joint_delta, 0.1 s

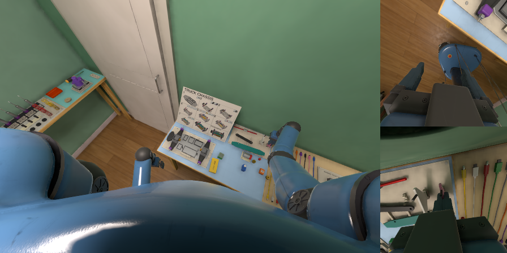R joints 37 33 44 0 -78 -17, 508 -532 872, 0 0 -100, -34 -94 0, 4. L joints 11 -29 122 0 -93 -11, 255 250 904, 0 0 -100, 0 -100 0, 94. Torso joints 818. Base. Camera 96 7 1727, 49 5 -87, 11 -99 0

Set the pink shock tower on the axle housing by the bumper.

R500490540500470500496 L501500500500500499500 B500500500
